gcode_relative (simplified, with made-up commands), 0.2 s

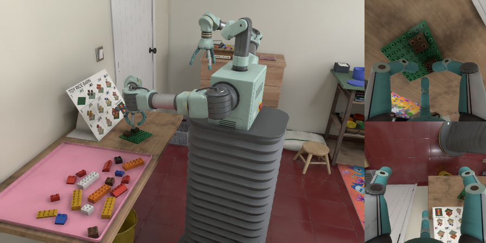R 327 -429 331, 0 0 -100, 35 94 0, 142, tips 0 -82 147, 71 41 147, -71 41 147. L 566 -29 48, 0 0 -100, 99 -13 0, 32, tips 0 24 132, 20 -12 132, -20 -12 132. Base. Camera -251 1230 777, 36 -83 -42, -91 -41 3

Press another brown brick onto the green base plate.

T2 G91 G1 X-16.7 Y45.0 Z11.4 A0.0 B-0.1 C2.6 S33.3
